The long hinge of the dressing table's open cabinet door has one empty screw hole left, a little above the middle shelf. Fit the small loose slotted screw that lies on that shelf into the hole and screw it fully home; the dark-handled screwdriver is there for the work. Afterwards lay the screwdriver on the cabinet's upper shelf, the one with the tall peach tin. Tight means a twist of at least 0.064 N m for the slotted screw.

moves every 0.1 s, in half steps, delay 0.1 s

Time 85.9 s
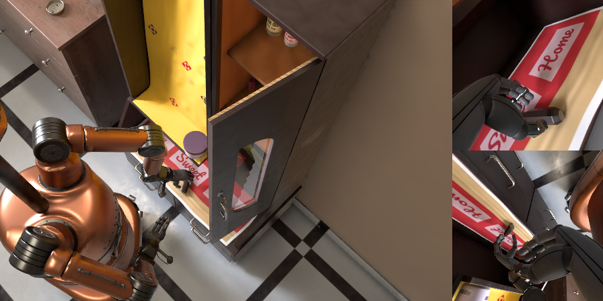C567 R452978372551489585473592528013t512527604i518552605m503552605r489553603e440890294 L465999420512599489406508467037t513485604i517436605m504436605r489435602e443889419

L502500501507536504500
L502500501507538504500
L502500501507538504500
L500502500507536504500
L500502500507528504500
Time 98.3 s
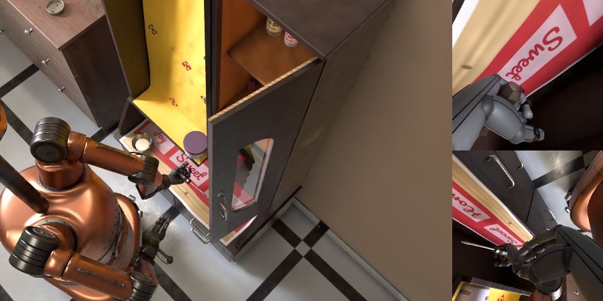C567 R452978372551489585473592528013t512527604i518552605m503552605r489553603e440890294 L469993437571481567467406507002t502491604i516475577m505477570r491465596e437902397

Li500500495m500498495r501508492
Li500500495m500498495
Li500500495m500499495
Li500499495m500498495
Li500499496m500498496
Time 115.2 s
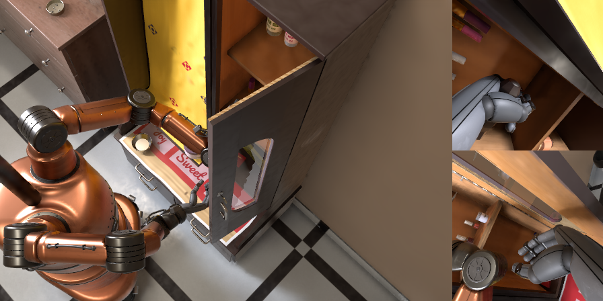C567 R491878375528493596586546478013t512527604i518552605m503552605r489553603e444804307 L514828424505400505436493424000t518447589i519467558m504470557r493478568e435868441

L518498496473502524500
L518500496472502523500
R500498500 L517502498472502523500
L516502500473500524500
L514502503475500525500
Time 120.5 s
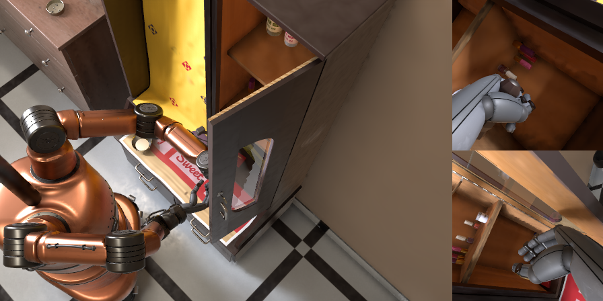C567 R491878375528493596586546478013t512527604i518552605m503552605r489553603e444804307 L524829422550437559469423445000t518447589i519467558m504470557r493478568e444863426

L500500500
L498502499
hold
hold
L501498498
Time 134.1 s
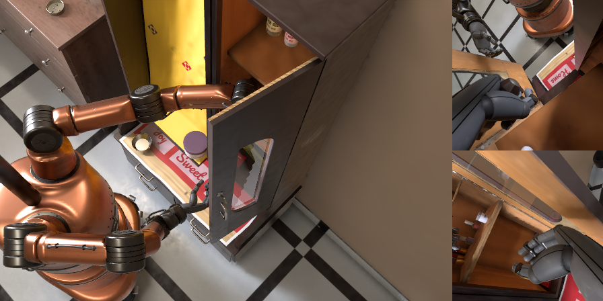C567 R491878375528493596586546478013t512527604i518552605m503552605r489553603e444804307 L522857418538584539548447570000t527445587i519467558m504470557r494476560e449827422

L500498496
L498496495
L497496496
hold
hold
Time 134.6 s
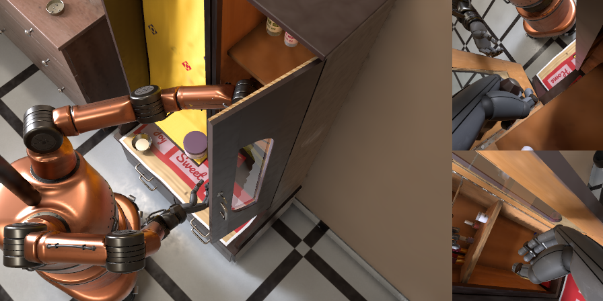C567 R491878375528493596586546478013t512527604i518552605m503552605r489553603e444804307 L522857418537584539547447570000t527445587i519467558m504470557r494476560e449827422

hold
hold
hold
L499496497
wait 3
L498500504
L497500505
L493500501495498502500
L491500495494496503500
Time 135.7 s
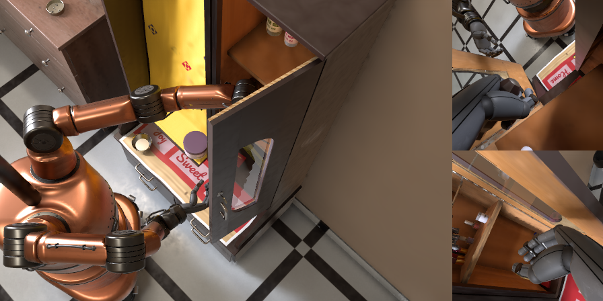C567 R491878375528493596586546478013t512527604i518552605m503552605r489553603e444804307 L522857418537584539548447570000t527445587i519467558m504470557r494476560e449827422

L490500493494496503500
L493498492495496502500e499498511
L496498495
hold
L497498501499500502500
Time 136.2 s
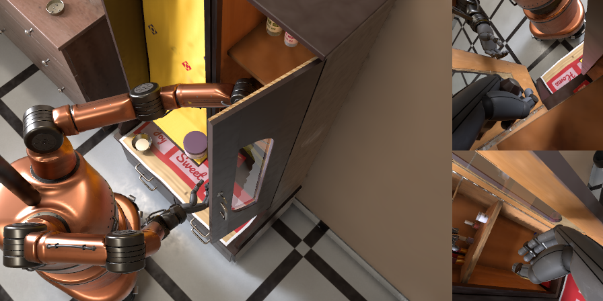C567 R491878375528493596586546478013t512527604i518552605m503552605r489553603e444804307 L520857416534587536546451574000t527445587i519467558m504470557r494476560e448827424

hold
hold
L499500502
L499502502
hold
L502502501e500490500
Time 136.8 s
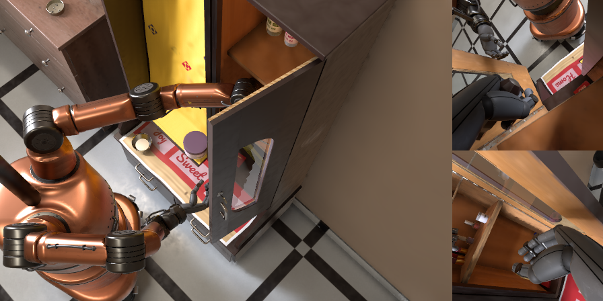C567 R491878375528493596586546478013t512527604i518552605m503552605r489553603e444804307 L519857416534587536547452574000t527445587i519467558m504470557r494476560e448828424

hold
hold
hold
L497498501
hold
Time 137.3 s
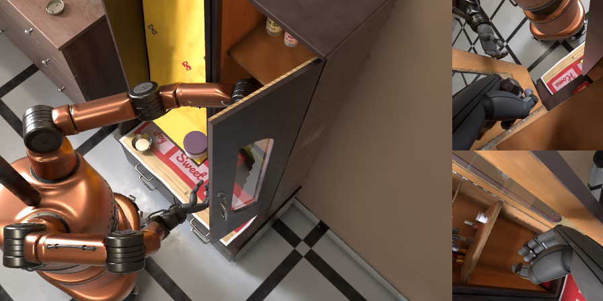C567 R491878375528493596586546478013t512527604i518552605m503552605r489553603e444804307 L520857416533587536547452574000t527445587i519467558m504470557r494476560e448826424

L499498502
hold
L501500503
hold
hold
hold
L499498502
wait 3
L501500503
hold
hold
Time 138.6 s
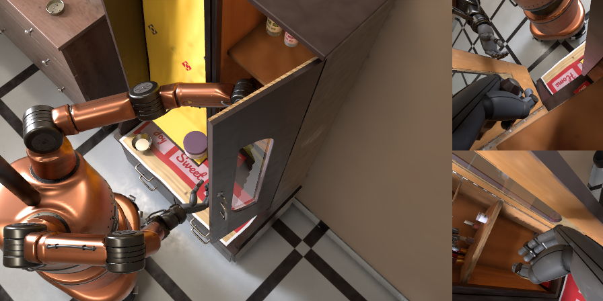C567 R491878375528493596586546478013t512527604i518552605m503552605r489553603e444804307 L520857416533587536547452574000t527445587i519467558m504470557r494476560e448826424

L500498500
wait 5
L501498498
hold
hold
hold
hold
L499498497
hold
hold
L499498497
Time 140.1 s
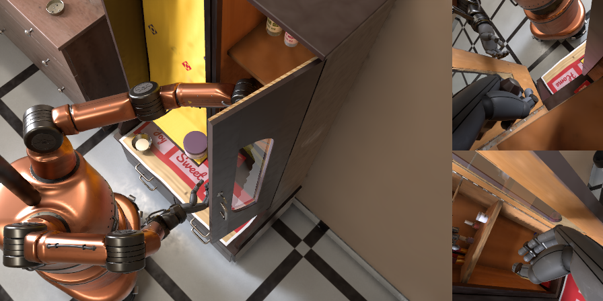C567 R491878375528493596586546478013t512527604i518552605m503552605r489553603e444804307 L520857416534587536547452574000t527445587i519467558m504470557r494476560e448826424

L497496496
hold
hold
L500498500
L502500501
hold
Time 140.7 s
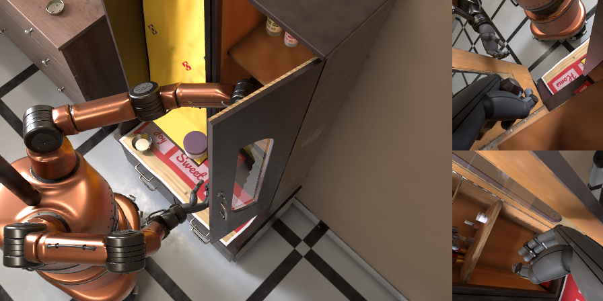C567 R491878375528493596586546478013t512527604i518552605m503552605r489553603e444804307 L520857415533587536547452574000t527445587i519467558m504470557r494476560e448826423

hold
hold
L506496506507504495500
L513494514515508492500
L516486520525512488500
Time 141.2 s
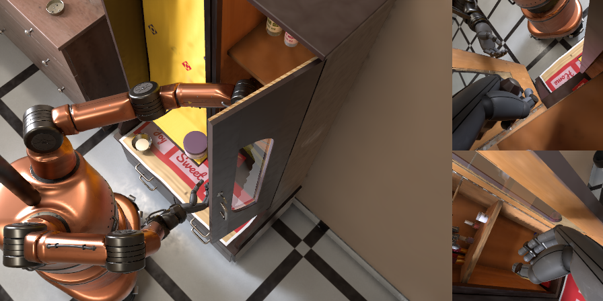C567 R491878375528493596586546478013t512527604i518552605m503552605r489553603e444804307 L522856417537584539547447570000t527445587i519467558m504470557r494476560e448825423

L519478524533514486500
L521472525538514484500
L522470523541514483500
L522468519545512476500
L521466516549510467500
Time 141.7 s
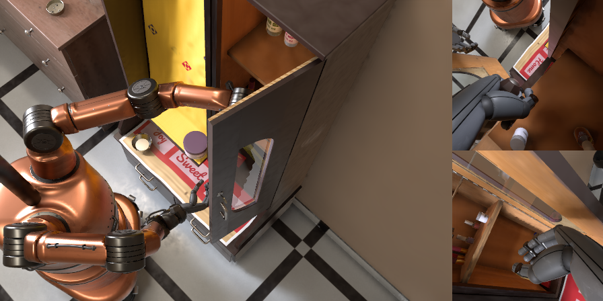C567 R491878375528493596586546478013t512527604i518552605m503552605r489553603e444804307 L527850424553564556545423545000t527445587i519467558m504470557r494476561e448824424

L515468510556506455500
L509468505561500446500e487516545
L503468499561498442500
L500468496560500439500
L498466492562500440500
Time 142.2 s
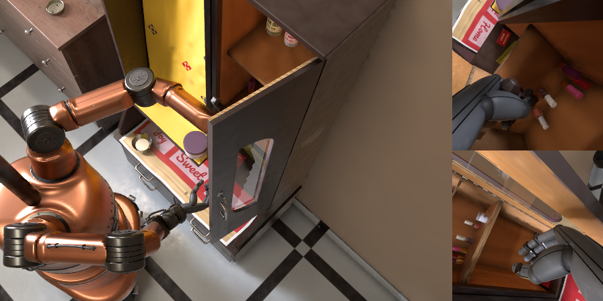C567 R491878375528493596586546478013t512527604i518552605m503552605r489553603e444804307 L530839427570494571500400491000t527445587i519467558m504470557r494476561e444826437

L497468489562498440500
L491470486560498439500
L489472483560500439500
L486476479560500439500
L485478478560500439500
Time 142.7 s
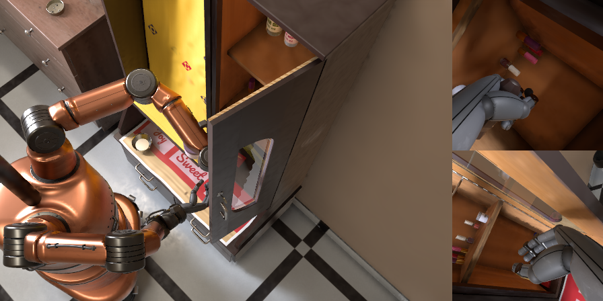C567 R491878375528493596586546478013t512527604i518552605m503552605r489553603e444804307 L527831424551431552457427446000t527445587i519467558m504470557r494476561e444827437

L481484476560500439500
L480488473561500437500
L478492473561500437500
L478496473560500439500
L478498473557500444500
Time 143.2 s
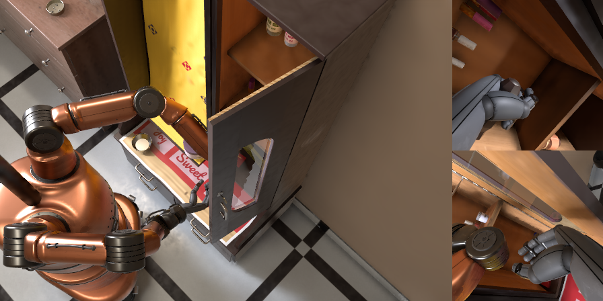C567 R491878375528493596586546478013t512527604i518552605m503552605r489553603e444804307 L521827417503400503435496424000t527445587i519467558m504470557r494476561e448835428

L478498470553498451500
L478494465548492462500
L477492458543484475500e501538480
L475492446539474482500e495522504
L475494441535468485500e497512514
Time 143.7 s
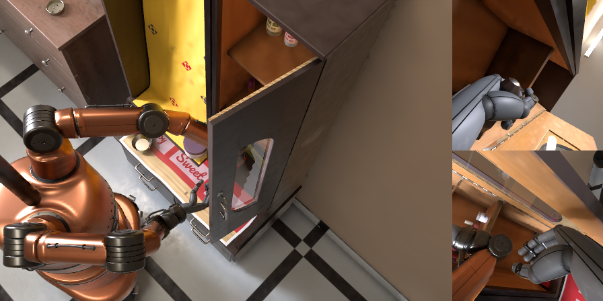C567 R491878375528493596586546478013t512527604i518552605m503552605r489553603e444804307 L514827407474413458449549429000t527445587i519467558m504470557r494476560e449848418

L482498457524478490500
L493498480510492494500
hold
hold
L501500510496510500500
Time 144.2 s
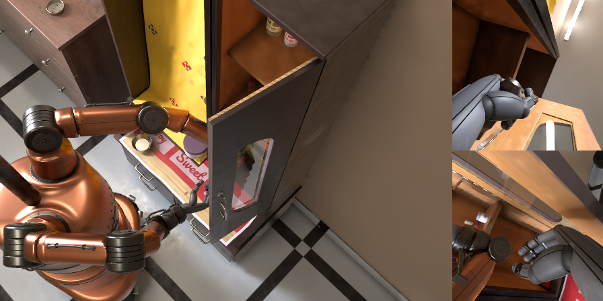C567 R491878375528493596586546478013t512527604i518552605m503552605r489553603e444804307 L511827400476421443462561431000t527445587i519467558m504470557r494476560e449848421

L504500522488516501500
L505500528485518503500
L504500530484518505500
L509502539476520510500
L518504543465522515500
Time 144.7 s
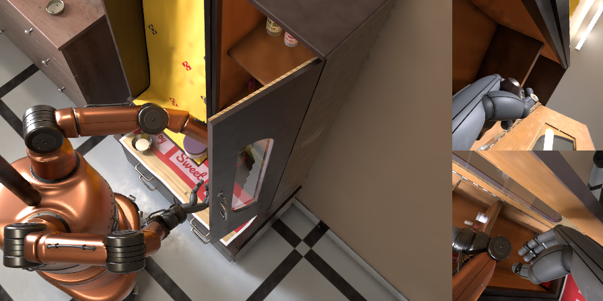C567 R491878375528493596586546478013t512527604i518552605m503552605r489553603e444804307 L513827407473414457451551430000t527444587i519467558m504470557r494476560e448850421

L522504539455518525500
L521502532449512536500
L520498527442506548500
L519496524438502555500
L519500519438502560500
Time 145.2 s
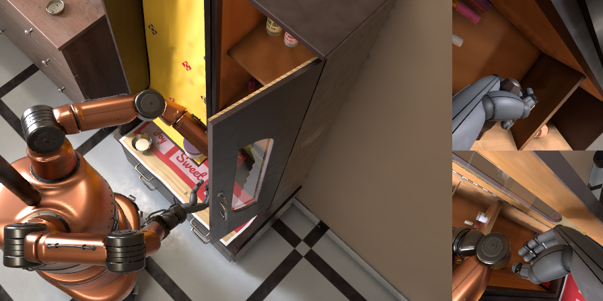C567 R491878375528493596586546478013t512527604i518552605m503552605r489553603e444804307 L520827419507401509435488425000t528444587i519467558m504470557r494476560e445845434

L519504519438502560500
L519510519437500562500
L517514518437500562500
L515520515436500561500
L513524514436500561500
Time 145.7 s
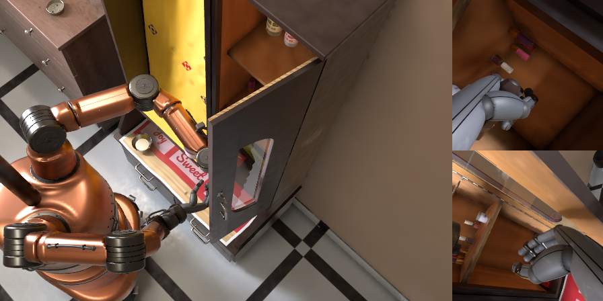C567 R491878375528493596586546478013t512527604i518552605m503552605r489553603e444804307 L527832425555440558462420453000t528444586i519467558m504470557r494476560e443841440

L510526510437502562500
L507528508436502561500
L503530504436500561500e515488467
L500532500437500562500
L496532495438500560500
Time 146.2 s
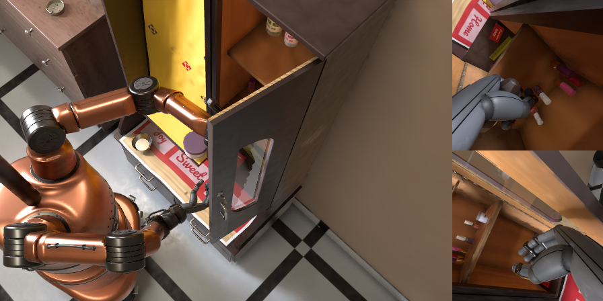C567 R491878375528493596586546478013t512527604i518552605m503552605r489553603e444804307 L529841428569509571511401502000t528444586i519467558m504470557r494476560e445838435

L492528494440500556500e511442458
L485528485446496546500e506444464
L482526479452490531500e504458475
L479528475456486522500e499478490
L477526474459484517500e499488502
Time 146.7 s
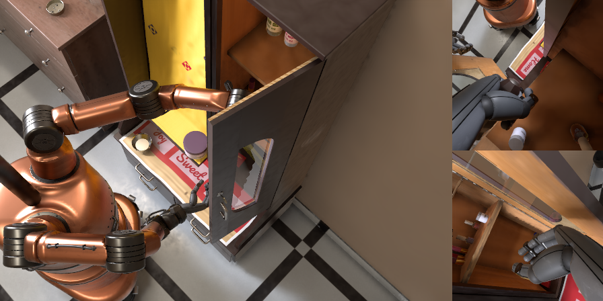C567 R491878375528493596586546478013t512527604i518552605m503552605r489553603e444804307 L525852423549570552547429552000t528444586i519467558m504470557r494476560e448826425

L476522473461482518500e497496501
L477518472464482517500
L485510478475490512500
hold
hold
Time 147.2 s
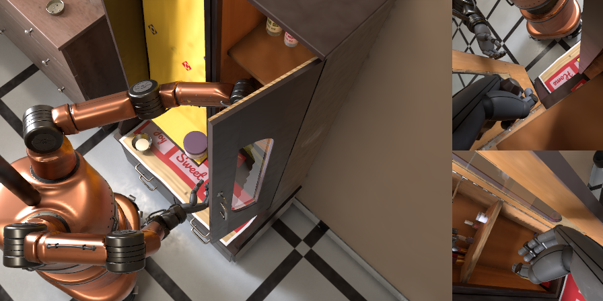C567 R491878375528493596586546478013t512527604i518552605m503552605r489553603e444804307 L520857416535586537547450572000t528444586i519467558m504470557r494476560e448826425

L501500503
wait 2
L503502504
L506502506
L507502504
L506500501
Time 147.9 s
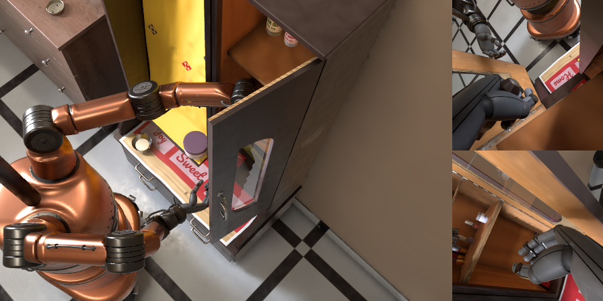C567 R491878375528493596586546478013t512527604i518552605m503552605r489553603e444804307 L521857417535586537547450572000t528444586i519467558m504470557r494476560e448825423

L504500497
L502498496
L500496496
hold
hold
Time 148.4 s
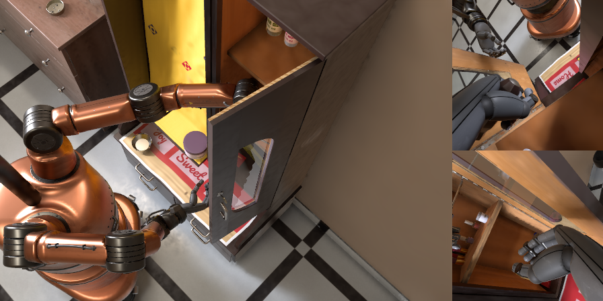C567 R491878375528493596586546478013t512527604i518552605m503552605r489553603e444804307 L521857417535586537547450572000t528444586i519467558m504470557r494476560e448824421

L496496498
hold
L497496496
hold
hold
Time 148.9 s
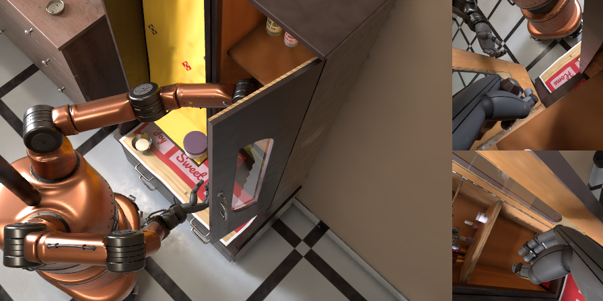C567 R491878375528493596586546478013t512527604i518552605m503552605r489553603e444804307 L521857416534586537547450573000t528444586i519467558m504470557r494476560e448824422

hold
L501500498
hold
hold
L500498500
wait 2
L496498503
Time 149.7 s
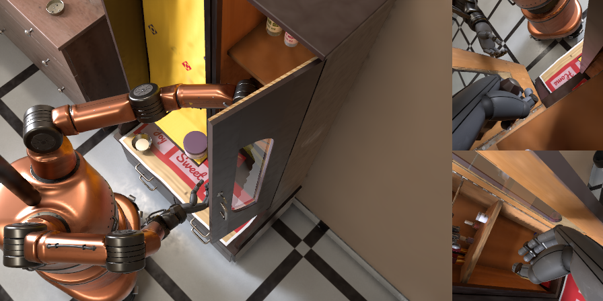C567 R491878375528493596586546478013t512527604i518552605m503552605r489553603e444804307 L521857416534586537547450573000t528444586i519467558m504470557r494476560e449824421

L493500505
L493500505
L494498503
hold
L499498502
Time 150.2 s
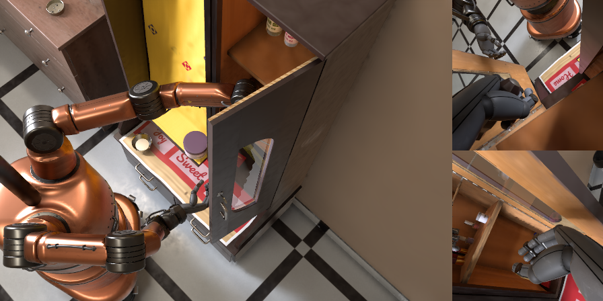C567 R491878375528493596586546478013t512527604i518552605m503552605r489553603e444804307 L520857417535586537548450572000t528444586i519467558m504470557r494476560e448826425

L500498500
L501498498
L504498497
hold
L502498496
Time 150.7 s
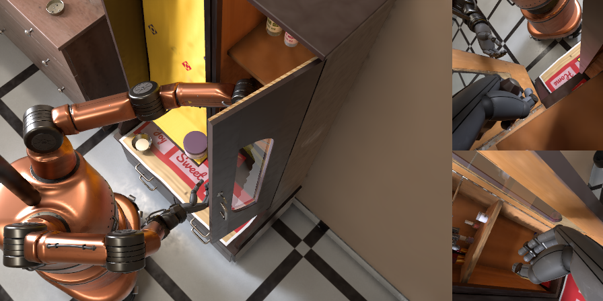C567 R491878376528493596586546478013t512527604i518552605m503552605r489553603e444804307 L521857416535586537547450572000t528444586i519467558m504470557r494476560e448825423

hold
hold
L499498497
hold
L497498496
hold
